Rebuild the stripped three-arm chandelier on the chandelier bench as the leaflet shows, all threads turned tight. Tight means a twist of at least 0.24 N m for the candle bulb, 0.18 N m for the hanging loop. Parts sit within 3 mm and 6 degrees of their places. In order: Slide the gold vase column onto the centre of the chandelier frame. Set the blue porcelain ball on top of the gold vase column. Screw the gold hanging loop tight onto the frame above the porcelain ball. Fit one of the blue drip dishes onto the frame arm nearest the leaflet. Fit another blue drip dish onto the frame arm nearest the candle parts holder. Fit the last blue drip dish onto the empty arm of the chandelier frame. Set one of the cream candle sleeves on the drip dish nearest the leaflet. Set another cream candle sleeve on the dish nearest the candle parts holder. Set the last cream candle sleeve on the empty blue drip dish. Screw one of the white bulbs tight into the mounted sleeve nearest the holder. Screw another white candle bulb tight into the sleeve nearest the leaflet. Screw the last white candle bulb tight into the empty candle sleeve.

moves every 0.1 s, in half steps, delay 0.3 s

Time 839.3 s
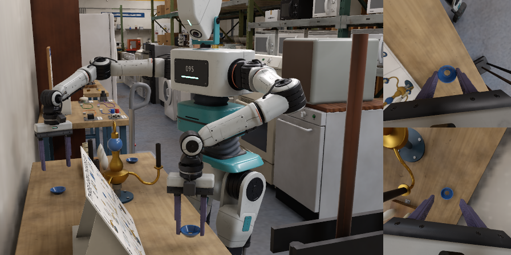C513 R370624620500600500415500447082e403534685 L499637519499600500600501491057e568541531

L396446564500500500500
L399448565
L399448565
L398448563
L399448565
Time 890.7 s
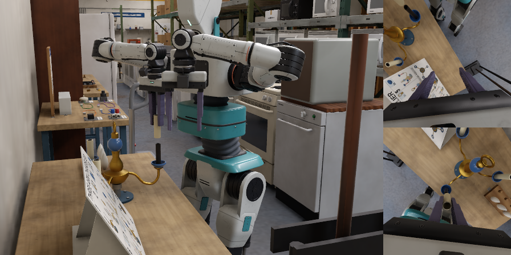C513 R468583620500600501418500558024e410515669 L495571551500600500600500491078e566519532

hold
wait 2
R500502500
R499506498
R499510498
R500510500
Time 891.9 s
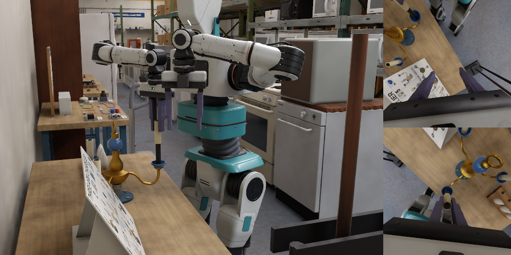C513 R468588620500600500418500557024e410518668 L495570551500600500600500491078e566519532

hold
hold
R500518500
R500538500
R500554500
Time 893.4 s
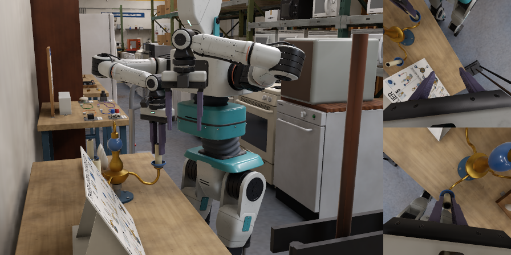C513 R468610620500600500418500557024e410530665 L495570551500600500600500491078e566519532

hold
hold
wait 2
R500474500
R498446501
R495428503500498500500
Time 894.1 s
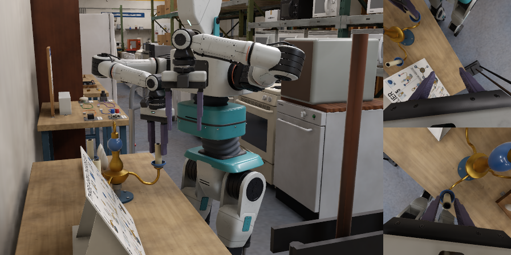C513 R468609620500600500418500557045e409530665 L495570551500600500600500491078e566519532

R488424511500494500513
R472448530500482500500
R456482549500470500500
R437512567500460500500e466512600
R422530580502452499500e471524621
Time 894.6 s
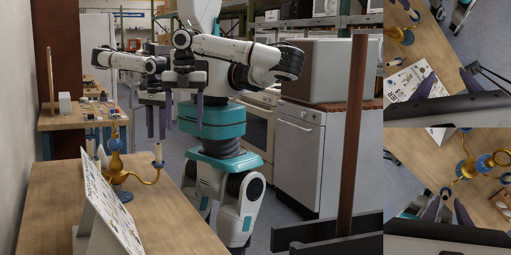C513 R466593622500600499416500554045e409523669 L495571551500600500600500491078e566519532

R418538585503448500500e477532637
R418538588501448502500e495530641
R419536587501448502500
R419536587501448502500
R417536586501446502500
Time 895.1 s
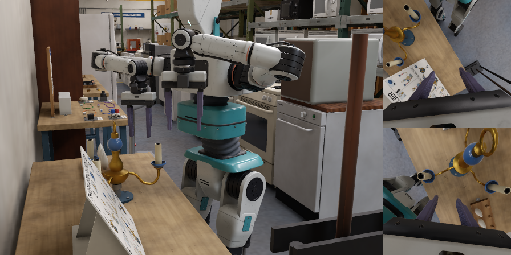C513 R447599642501600499401501514058e401527698 L495571551500600500600500491078e566519532

R417536586501446502500
R417538586501448502500
R417538586501448502500
R418536588501446502500
R418534585501446502500
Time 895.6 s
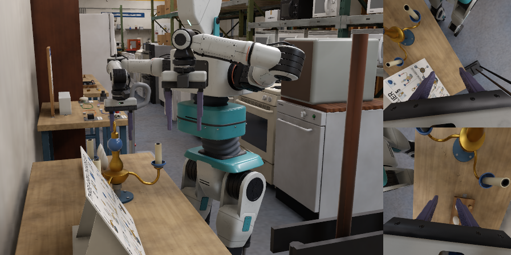C513 R424609666501600499406500465058e410534738 L495570551500600500600500491078e566519532

R427532577501452502500
R439528566501460502500
R455518544501472502500
R473510527501482502500
R486504512
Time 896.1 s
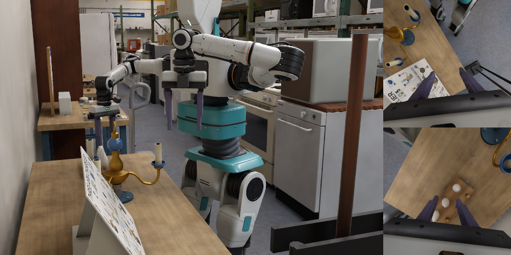C513 R403619689501600500433500426058e426536758 L495570551500600500600500491078e566519532

hold
R500500500500500500500
hold
hold
R502526499
R502552499
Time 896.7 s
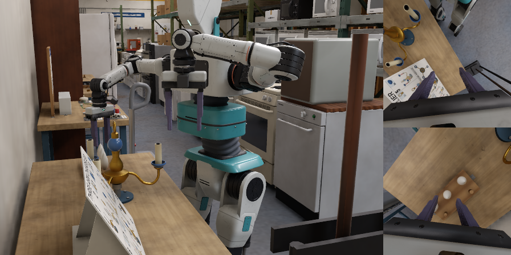C513 R397621695500600500442500418058e429536760 L495570551500600500600500491078e566519532

R500566497
R502568499
R502556499
R500538500
R500518500
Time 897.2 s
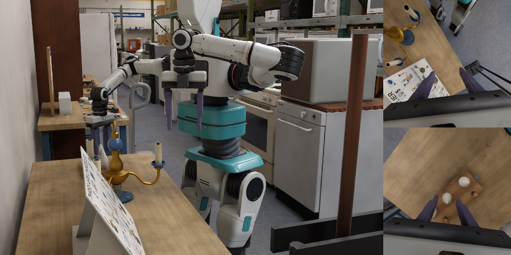C513 R398633694501600500442501419058e427537758 L495570551500600500600500491078e566519532

R500504500
hold
hold
R500500500500500500467
hold
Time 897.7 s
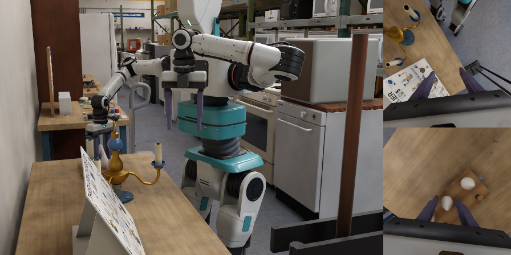C513 R398640694500600500442500419058e424538756 L495570551500600500600500491078e566519532

hold
hold
hold
hold
R500496500
R500476500
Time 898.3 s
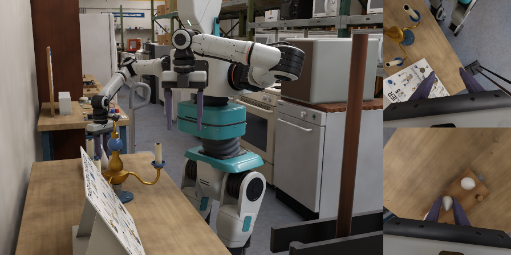C513 R398640694500600500442500419033e424538756 L495570551500600500600500491078e566519532

R499448498500498500500
R500420490500492500500
R503404476500480500500
R503410449500458500500
R504424423502438499500
R504432406502426499500e438488434 Le500500500
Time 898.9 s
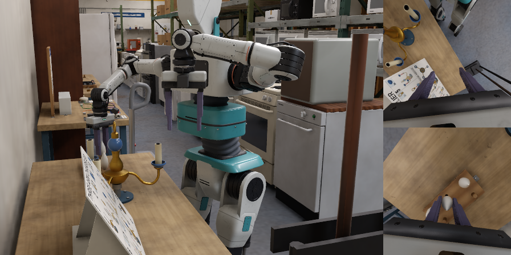C513 R398629693500600500444500417033e427536758 L495570551500600500600500491078e566519532

R504434399500420500500
R504432399500418500500
R507434399500416500500
R504434399500416500500
R504436399500420500500e463470403
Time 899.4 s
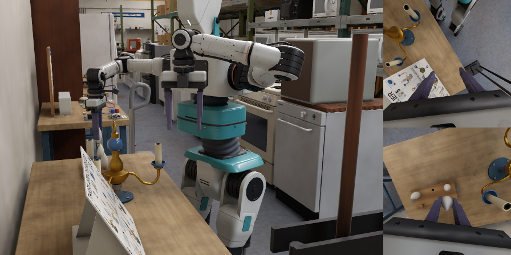C513 R399607672500600500500500400033e415534745 L495570551500600500600500491078e566519532

R506440408499426498500e475466413
R504448419497434500500
R503470439498448501500
R503492456498464501500
R500512476498480501500
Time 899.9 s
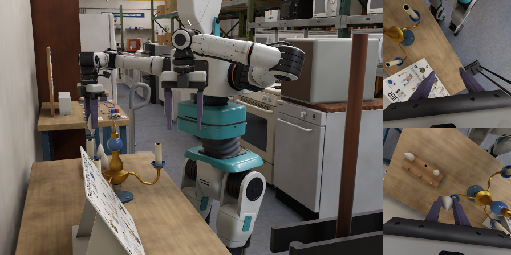C513 R400589645501600501570500429033e404526719 L495571551500600500600500491078e566519532

R500524490500492500500
hold
R500506500
hold
hold
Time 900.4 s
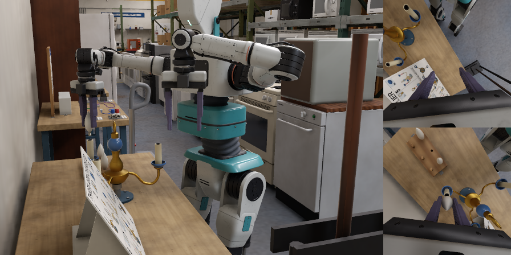C513 R401587634500600500588500453033e402526709 L495570551500600500600500491078e566519532

hold
R498502501
R497506502
R497508502
R500510500
R500510500
R500510500
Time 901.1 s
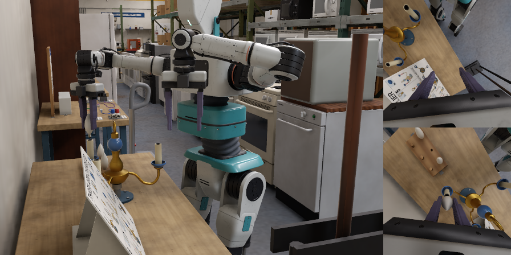C513 R400589635500600500588500453033e402526709 L495570551500600500600500491078e566519532

R500510500
R500512500
R500508500
hold
R498502501
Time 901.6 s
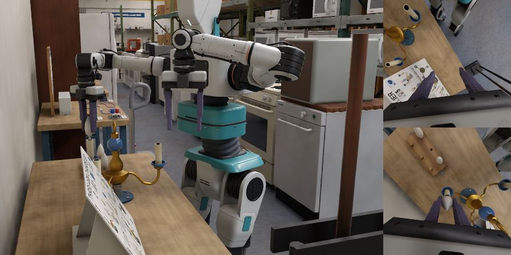C513 R400592635500600500588500453033e402527709 L495570551500600500600500491078e566519532

hold
hold
R498502501500546500500
R498502501500594500500
R498502501500610500500e501492502
R500502500500610500500
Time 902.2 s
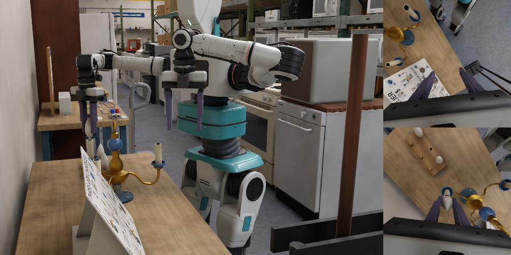C513 R400592634500600500586500449033e402528709 L495571551500600500600500491078e566519532

R500502500500612500500
R500502500500612500500
R498502501500610500500e500494497
R498502501500610500500
R500502500500610500500
